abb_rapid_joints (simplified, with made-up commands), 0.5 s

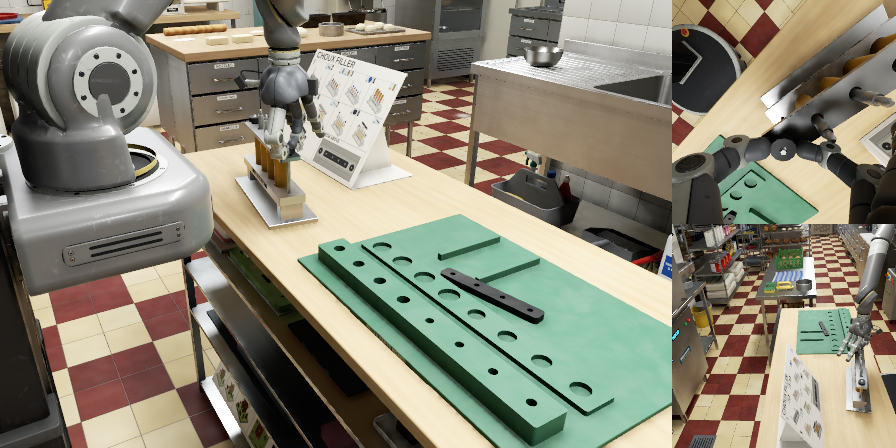R joints -15 40 34 105 -44 50 10, 463 360 998, 1 2 -100, 74 67 2, 26, tips 0 -26 159, 30 124 157, 0 23 160, -30 119 162. Torso joints 869. Base. Camera -19 -650 1375, 46 78 -44, 86 -51 0
MoveAbsJ [-14.9,39.5,34.0,105.5,-44.1,50.5,9.7], v10, fine, tool0;
g_MoveTo 26.4;
Set_thumb [0.0,-26.3,158.5];
Set_index [30.3,124.2,156.9];
Set_middle [0.0,23.4,160.4];
Set_ring [-30.3,118.9,162.0];
Set_torso [868.5];
Set_base [0.0,0.0,0.0];

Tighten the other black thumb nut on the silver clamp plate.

MoveAbsJ [-21.6,37.3,25.7,105.5,-37.1,48.4,41.3], v80, fine, tool0;
g_MoveTo 7.9;
Set_thumb [0.0,-15.2,152.4];
Set_index [30.3,114.8,164.7];
Set_middle [0.0,5.7,150.6];
Set_ring [-30.3,112.2,167.0];
